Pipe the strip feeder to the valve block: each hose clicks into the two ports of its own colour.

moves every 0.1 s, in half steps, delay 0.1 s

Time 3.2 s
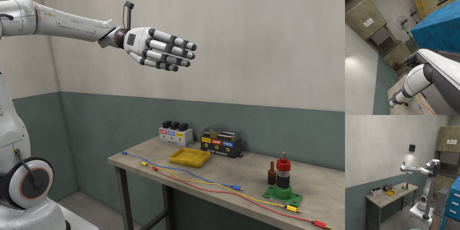C514 R509496443593535513513504401136t521485675i530648677m506649678r482650673l460647646e398477375

hold
B504503500
B513512500
R500500503 B525522500
B534530500
B538533500
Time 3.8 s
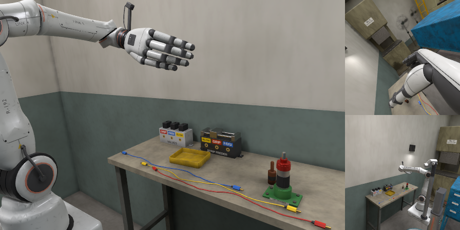C514 R508496452593535514513504401136t521485675i530649677m506649678r482650673l460647646e398477382

B536531500
B528525500
B517515500
hold
hold
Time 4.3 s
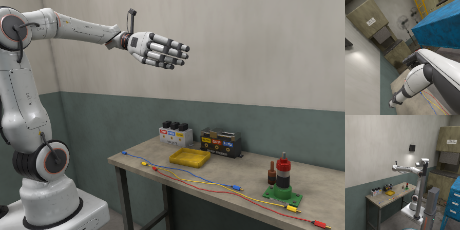C514 R506496474593535513512504401136t521484675i530649677m506649678r482650673l460647646e396477405

hold
hold
hold
hold
hold
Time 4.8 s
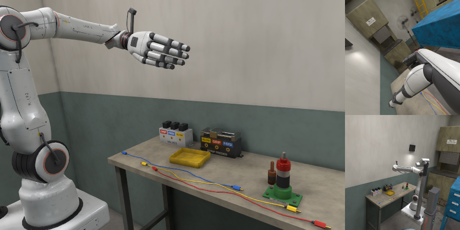C514 R506496472593535513513504401136t521484675i530649677m506649678r482650673l460647646e396477404

hold
Ri499500500m500495500r500499500
Ri496500500m500466495r500478502l501493503
Ri494500500m501428470r501439488l503462509
Ri493500499m502429443r503415448l509420487
Rm503458441r503438426l509420447
Rm502486467r502476446l505456436
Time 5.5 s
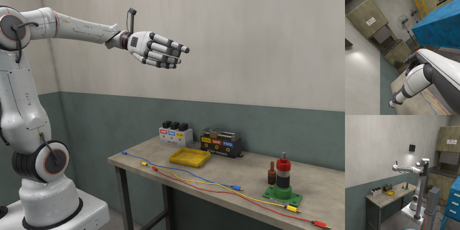C514 R506496473593535513513504401106t521484675i523647677m507576645r483580654l465598653e396477404

Rm501497489r501497479l501492461
Rm500498493l501501488
R500500500t500501500i499500500r500501493l501502493
R497508508498494503500t500507501i500494500r500501494
R489518520492486507500t500512501i500490500
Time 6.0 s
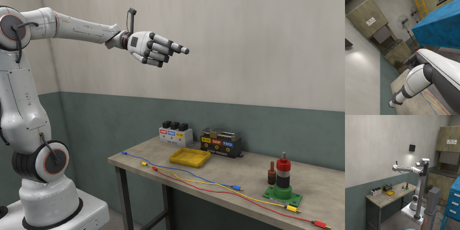C514 R506496473593535513513504401096t522485675i521643678m508562607r486556598l470554588e396477404

R480530532488478508500t500515501i501489500
R472538544486468512500t500513500i500489499
R462544551483460515500t500512500i500489500
R454546555483454515500t500512500i500488500
R447546557484450513500t500512500i500487498
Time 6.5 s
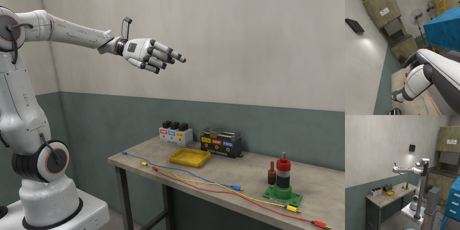C514 R500505484584546530536495407067t522505677i521625678m508562606r486557594l470556585e394478399

R445544556486450514500t500511500i500488493
R444544558483450515500t500509496i501488484
R446546559482450514500t500509490i502489482
R447552560479452514500t501510482i502490487
R447556560476454514500t500506488i501490495
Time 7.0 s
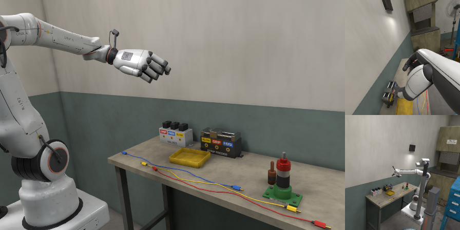C514 R484519502558561554574489433037t522523672i523602661m508562606r486557594l470556585e392480389

R446560562474454513500t500504490
R444566560473454512500t501508494i501495500
R442570556473454512500t502511496i501496500
R441572555474454510500t501509498
R438570553475454509500t501506500
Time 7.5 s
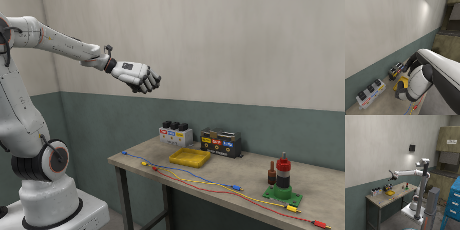C514 R468538520527580554595486473019t524537655i525592657m508561605r486557594l470556585e394479391

R435572550475454509500t501502500
R431574545477452507500t500501500
R430574544479452507500t500498499i500498499
R428574540479450507500t500505497i501493497m500500497r500501497l500500498
R427574537481450505500t500501500i500499500m500501500r500501500l500499500
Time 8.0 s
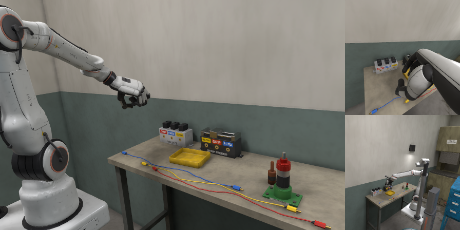C514 R448559533501592539598491518013t524542655i525590657m508561605r486557594l470556585e397478400

R431568532486456504500t500501501l500500501
R442558525489462504500r500500501
R456544516493470502500m500500501
R468532511496478502500
R483516505499488502500
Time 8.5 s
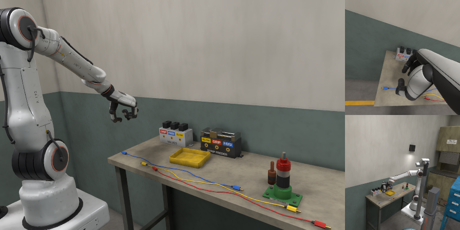C514 R431576541487597523584499554011t524544655i525589657m509562605r486557594l470556585e399477410

R496504502
hold
hold
hold
hold
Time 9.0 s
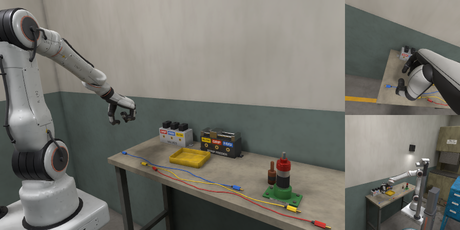C514 R428579542485597521581500558011t524543655i525589657m509562606r486557594l470556585e399477412

R501498496
hold
hold
R501498498
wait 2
R501504498
R501516498e500516500
R500528497e500534500
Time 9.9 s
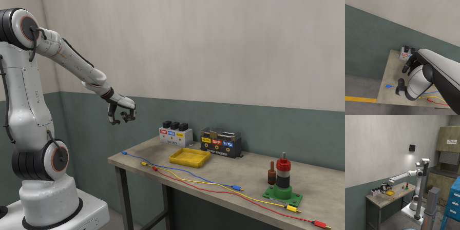C514 R428579542485597521581500558011t524543655i525589657m509562606r486557594l470556585e399477411

R500540497e500542500
R501546498e500540503
R501548498e501540506
R501542498e500540503
R500538497e500540500
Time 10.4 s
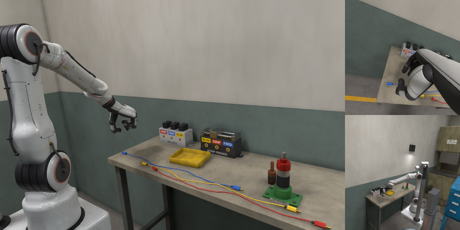C514 R428591542485597521581500558011t524543655i525589657m509562606r486557594l470556585e399487412

R500538497e500540500
R501538498e500540500
R501538498e500542500
R501538498e500542500
R501538498e500542500
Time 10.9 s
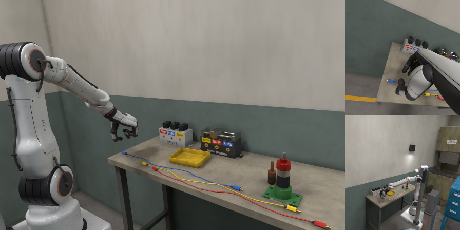C514 R428602542485597521581500558011t524543655i525589657m509562606r486557594l470556585e399498412

R501536498e500540500
R500536497e500540500
R498534499e500540500
R500526500e498540496
R501512498e500526497
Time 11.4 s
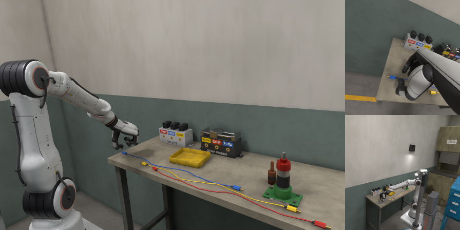C514 R428612542485597521581500558011t524543655i525589657m509562606r486557594l470556585e399509412

hold
hold
R501502498
hold
hold
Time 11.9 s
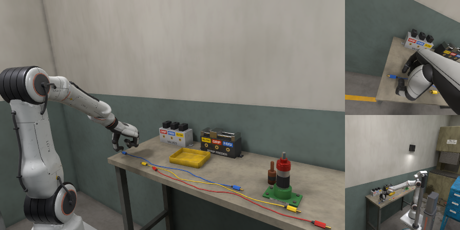C514 R428614542485597521581500558011t524543655i525589657m509562606r486557594l470556585e399513411

R494506508
R481516521499500502500
R477530525
R485540519
R493536509
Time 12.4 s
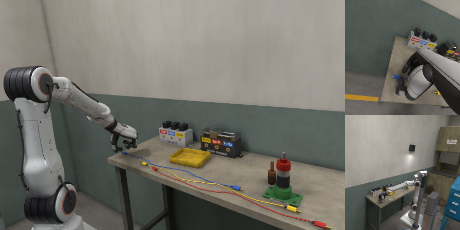C514 R425618546485597520581501558011t524543655i525589657m509562606r486557594l470556585e399513417

R496524502
R500514497
hold
Ri499500500
hold
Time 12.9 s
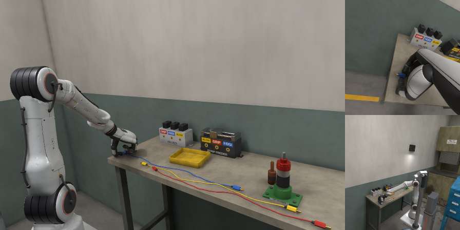C514 R424624547485597521581500558011t525543654i525589656m509562606r486557594l470556585e400513421

Rt500501500
Rt500505500i501495500
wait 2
Rt500502500i500496500
Ri500496500
Rt500502500i500496500
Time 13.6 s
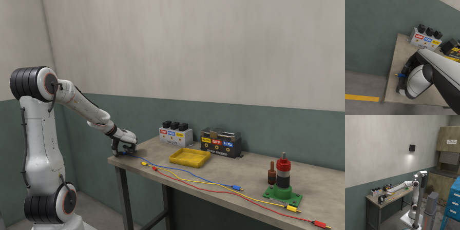C514 R424624547485597521581500558003t525548654i526584656m509562605r486557594l470556585e400513421

Rt500503500i500499500
Rt500502499i500497499m500500499l501500499
R503492500500502500500m500500498r500500498l501500498
R509478502500506500500t500502499i501496499m500500497r500500497l500500497
R519466505499514502500t500503499m500500497r500500497
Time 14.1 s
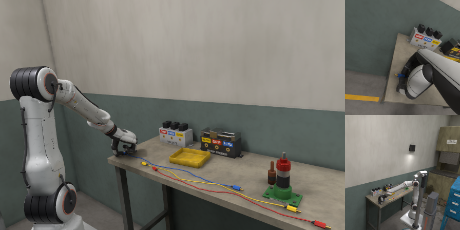C514 R424624547485597521582501558000t525550654i526581656m509562604r486557593l470556584e400513421

R532466508498524503500t500503499i500497499m500500497r500500497l500500498
R548470513499534504500t500504499i500496498m500500497r500501497l501501498
R563474517499544504500t500505499i500495498m500500497l501501498
R572480519498550506500t500506498i501495498r500501498
R576484520498552506500i501494497l500500499
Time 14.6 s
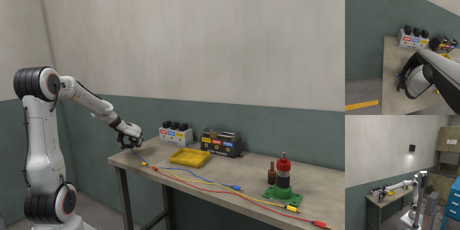C514 R435615550487596524594504534000t525551654i526579656m509562599r486558588l470557580e401514424

R579488519499552504500t500507497i501493497
R579490517498554503500t501508497i502492496
R577492515498554503500m500500499
R574494516499552504500t501509496i502491495r500500499l501500499
R574498513500552503500
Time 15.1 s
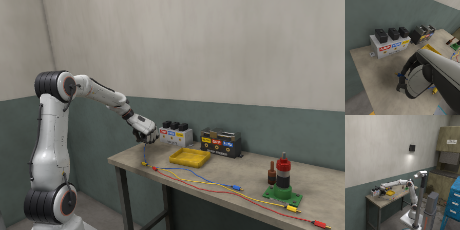C514 R456612555494596527598511485000t525552654i527579657m509562598r486558587l470557579e406518441

R571502510500552503500
R563508511500546503500t500510495i501489494m500501499r499501499l500500499
R553510514500536503500
R543512516502526501500t501512495i502488494m500500498r500501499
R533510519503516500500
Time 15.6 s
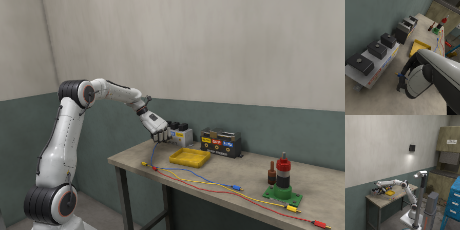C514 R475614559502596528581515444000t525552654i526579656m509562597r486559586l469557578e414528458

R522506515501508498500t502513494i503487493m500500499r500500499l501501499
hold
R500498500t501514493i502486492m500501499r499501498l500501499
Rt500513494i501488493m500501497r500501497l500501498
Rt501510494i502490494m500500496r500501496l500501497
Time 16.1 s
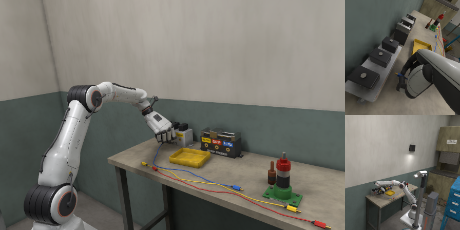C514 R480615562504596528577515437000t525552655i526579657m509563595r486559585l470558577e417533464

Rm500501496l500501497
R501496498r499501497
R506496505502500501500t500510495m500501498
R510496510
R511498512
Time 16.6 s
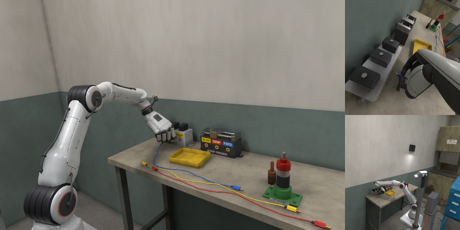C514 R481615563504596529577516438000t525552654i527579657m509564590r485560580l469559573e417533464

R511496512
R509498507
R506498505
R503496502
R503494502
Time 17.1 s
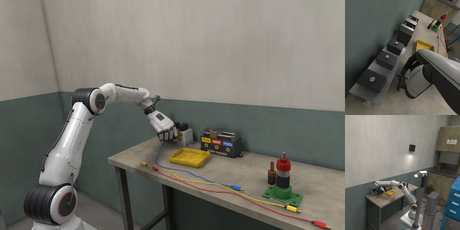C514 R483615566504596529577516438000t525552654i527579657m509564589r485560580l469559573e418536467

R503496502t501513493i501488493r500501499l501500499
R503494505t502515493i502486492
R505496504t503517491i503484490
R505498504t503519490i504481489
Rt504521488i505479487
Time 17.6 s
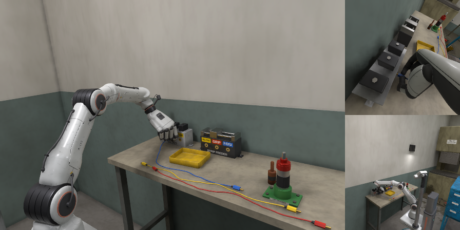C514 R484615566504596529576516438000t524553654i526579657m509564589r486561579l469559572e419537468

Rt504523487
hold
hold
R505498504t504525486i505476485
R508498506t504526485i505475484
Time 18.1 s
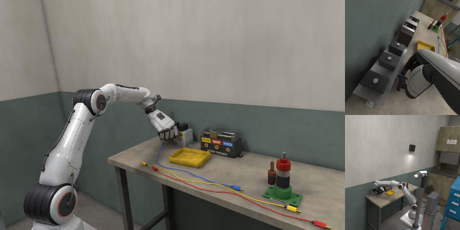C514 R484615567504596529577516438000t524553654i526579657m509564589r486561579l469559572e419537468

R511498509t505526484i506475483
R513498513t505526484
R514498514
R513498516
R513498513
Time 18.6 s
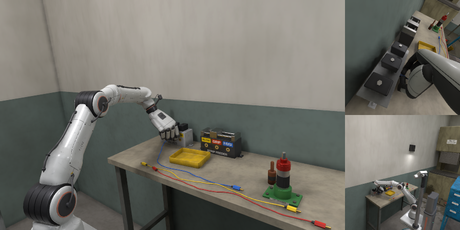C514 R485615568504596529576516437000t522553654i526579657m509564589r486561579l469559572e420539470

R515498517
R515498517
R515498517
hold
hold
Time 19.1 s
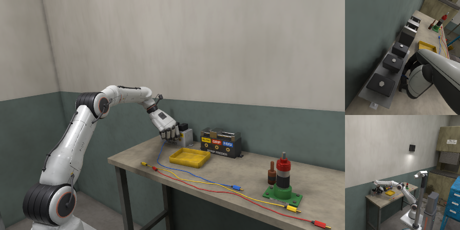C514 R486615569504596529576516437000t519554654i526580657m509564589r486561579l469559572e421541471

hold
R506498505t505513493i503486492
R501498498t501500500i500499500
R501496498t500499500i500501500
R501494498t500499500i500502500
R499486492500498500500t500498500i500502500
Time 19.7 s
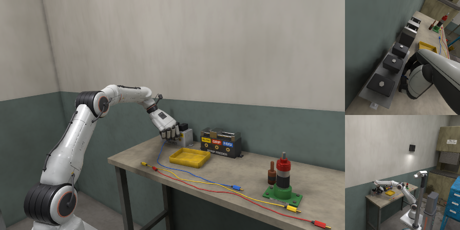C514 R486614569504595530576516437000t519552654i526581657m509564589r486561579l469559572e420539470

R497474485504496498500t500497500i500503500
R498464473509492495500t502492501i499508500m500498506r500498505l501498505
R500464462512488492500t504494500i499506499m500497510l500498505
R504468447513482487500t504496500m500498511r500498510l501497508
R504472437514476486500m500500509r500498507l500499505
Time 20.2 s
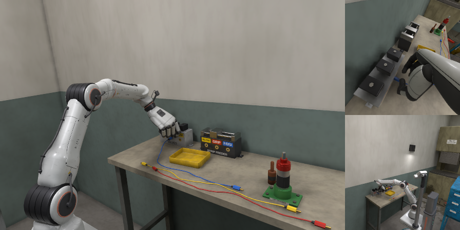C514 R486607564507593536582516445009t522545654i525588657m509561597r486559584l469557577e417531461

R504478424512470484500t502500500m500501505r500501505l500500504
R504482411509468482500m500500503r500500503l501500502
R503488400505464481500m500500502r500500503l501499503
R497496388499458479500l501500502
R492504381494456482500r500499502l501500502
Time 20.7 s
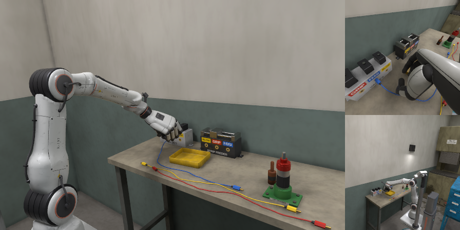C514 R487602541509588547597504475009t524545654i525589656m509561605r486558593l469556583e407515430

R488508380488456486500
R486510392487462490500
R484510408487470494500
R484510426487474497500
R486512438487478500500
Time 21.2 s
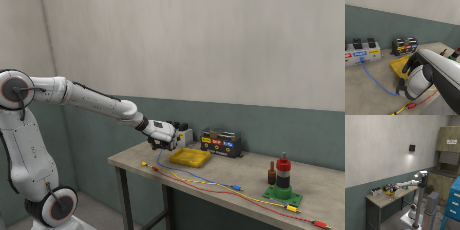C514 R482605512503592540599492512009t524545654i525589656m509561605r486557594l470556585e392513401

R486512443489482501500
R485512448489482501500
R485512452489484504500
R485512455489484504500
R482514458489484504500
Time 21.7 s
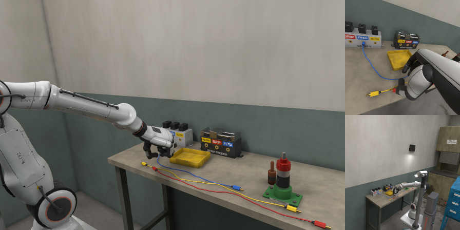C514 R477609497495595531596495529009t524545654i525589656m509561605r486557594l470556585e383516394

R483514464492486504500
R487518472493490505500
R491518480495494503500
R494514488496496502500
R497506495
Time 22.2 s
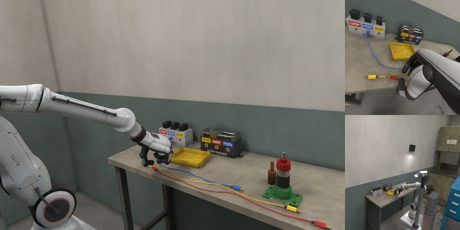C514 R473613488490596525592500539009t524545654i525589656m509561605r486557594l470556585e378517392

hold
R500500500
hold
R495506509
R490516525
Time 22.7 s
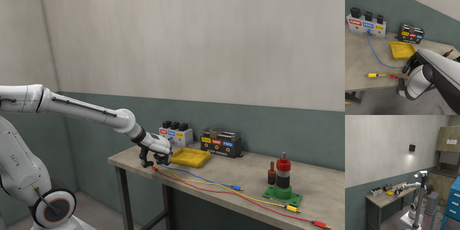C514 R472614488490596524592500539009t524545654i525589656m509561605r486557594l470556585e377517392

R485530532
R489540524498500499500
R494538513
R498528506
R498516499
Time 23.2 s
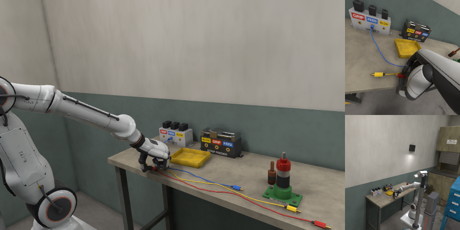C514 R470623495490597523592500539009t524545654i525589656m509561605r486557594l470556585e384515395

hold
R498506499
hold
Ri500500501
Rt500505500i500496501
R498504499
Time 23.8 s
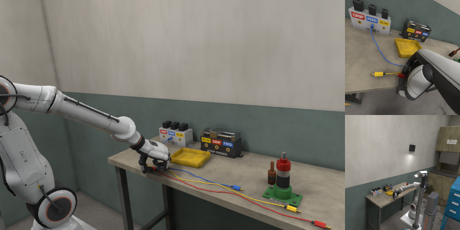C514 R470623495491597524592499539009t524545654i525589656m509561605r486557594l470556585e385515396

Ri500501500
R497504498t500502500i500502500
Rt500502500
Rt500502500
Rt500503500
Rt500503500
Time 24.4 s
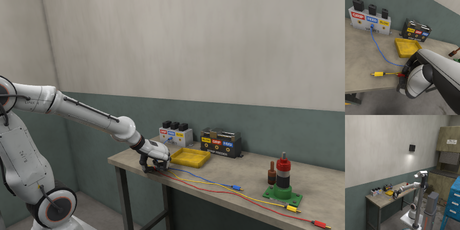C514 R470623495490597524592500539003t524551654i525589656m509562605r486557594l470556585e385515396

hold
Rt500502500
R499496502t500502500
R499482507498502503500t500502500
R499468520496506505500t500502500
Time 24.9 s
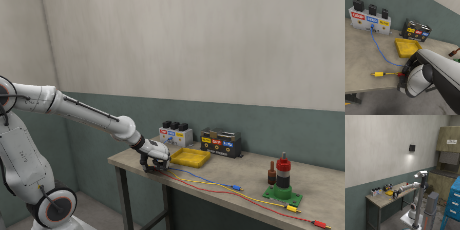C514 R470623495490597523592500539000t525555654i525589656m509562605r486557594l470556585e385515396

R501462534493512505500t500502500
R501462557491520508500t500502500
R498464580490530510500t500502500
R496468599488536508500t500502500
R493472612488540506500t500502500
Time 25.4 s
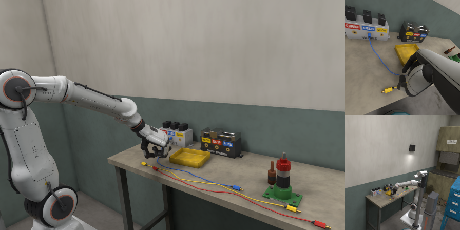C514 R470613510487597519598509519000t525558655i525589657m509562605r486557594l470556585e393513402

R490478619491544505500t501503498i501494498m500500499r500500498l500500499
R485486618493548502500t499500500i500498500m499500500r500500499l500499500
R485492616497548500500t499501501i500496501r500500501l500500501
R486498611501548498500i500496501r500500501l500500501
R485506606507548498500i500495500
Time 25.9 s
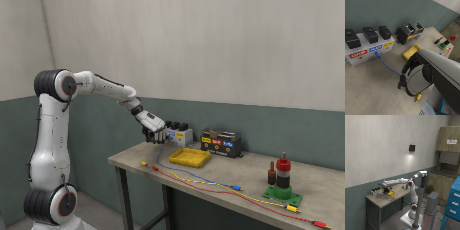C514 R467608542492598517596512474000t524560655i525586657m509561605r486557594l470555585e407517435

R487516600510546497500i500494500
R493522589511542499500i500495500
R500528577513534500500i501494500
R508524557513524500500i501494499
R516518541510512500500t501502498i502496498l501500499
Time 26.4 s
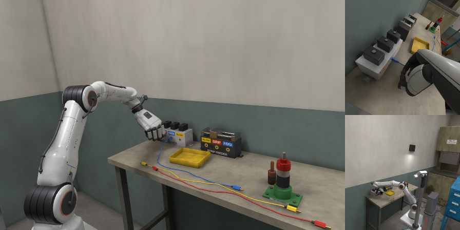C514 R466614567503597526579514440000t524560655i526579658m509561604r486557594l469555585e412533465

R515510522504504501500t501506496i502494496m500500495r500500496l501501496
Rt501503498i501498498l501501496
Rt500502499m500500495r500500496l501501496
Rt500501499m500500496r500500496l500500497
R501498498m500501497r500501496l500501497
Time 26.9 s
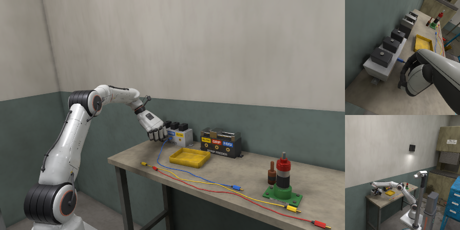C514 R469616572504596528576515437000t524560654i527578657m508561599r486557589l470557580e413538471

R501490496503498500500t500500499i500500499m500501499r500501498l500500499
R503474490505496497500t500493500i500505500m500500503r500500502l501499502
R507460478509492495500t500486502i499511500m500500507r500499506l500500504
R510460465513488493500t500485501i498511501m500500508r500500506l500500504
R515468448514482488500i498507500r500500503
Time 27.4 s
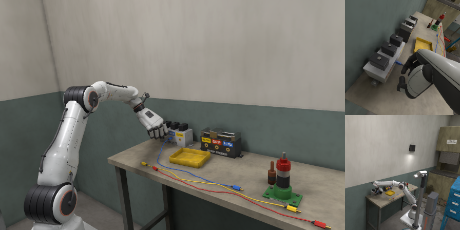C514 R470610569505594533580516442003t524550655i527586656m509562602r486557591l470556581e412533466

R519474434514476486500t500496499i498502500r500500502l500499502
R521478422515470484500
R524482409512466482500l501499501
R524488399506462479500l501500501
R523496388499458479500
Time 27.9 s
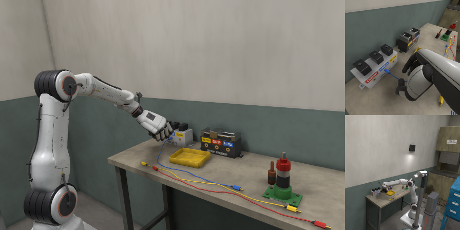C514 R475604550508588547594508468011t524543654i525590657m509562606r486557594l470555584e407517436

R519502380492458481500
R515506382490460484500
R509508389487462487500
R503508406485468493500
R501508422485474496500
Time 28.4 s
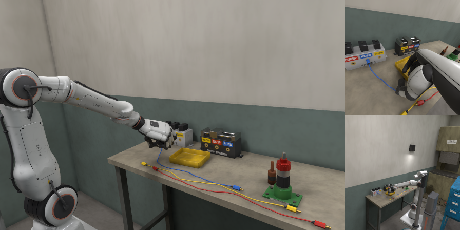C514 R478605519504590542599492507011t524543654i525590657m509562606r486557594l470556585e395513405

R500510436488478498500
R496510443489482501500
R496508451489484501500
R495510452489484501500
R495512455490484503500
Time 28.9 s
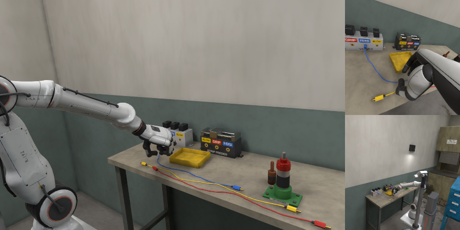C514 R477608502497594533596493527011t524543654i525590657m509562606r486557594l470556585e385515395

R492512455492484504500
R490514461492486504500
R491514467492488504500
R491518475492492504500
R494516482495494503500
